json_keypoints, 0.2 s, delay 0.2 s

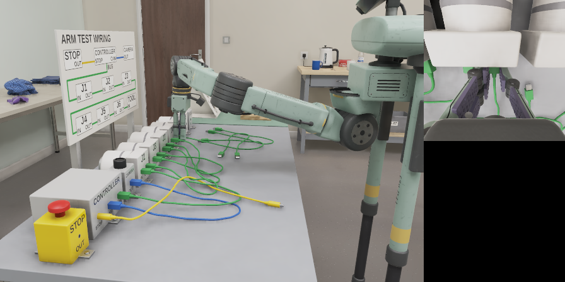R 770 -196 51, 5 0 -100, 0 -100 0, 15. Base. Camera 461 1048 398, 15 -95 -28, -99 -15 0
{"arm": {"points": [764.2, -195.9, 171.4, 770.0, -178.6, 51.5, 770.2, -213.5, 51.5]}, "base": [0.0, 0.0, 0.000]}

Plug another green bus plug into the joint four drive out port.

{"arm": {"points": [762.2, -196.2, 172.4, 768.0, -171.4, 52.5, 768.2, -221.4, 52.5]}, "base": [-0.3, 0.0, 0.000]}
